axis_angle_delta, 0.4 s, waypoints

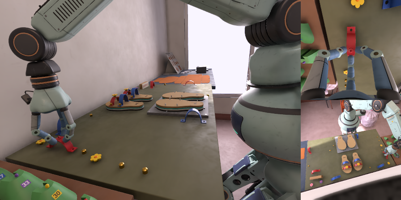R 549 292 44, 0 0 -100, -48 -88 0, 21, tips 0 -20 146, 17 11 147, -14 8 145. Base. Camera 161 571 254, 33 -90 -29, -94 -32 -8

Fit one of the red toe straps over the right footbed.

position: -5.7 -12.3 2.5; rotation: -0.02 0.00 1.00 21.8; gripper: 0.6; thumb: 0.0 0.2 -0.1; index: -0.3 -0.4 -0.2; middle: 0.0 0.0 0.0
base: 0.0 0.0 0.0
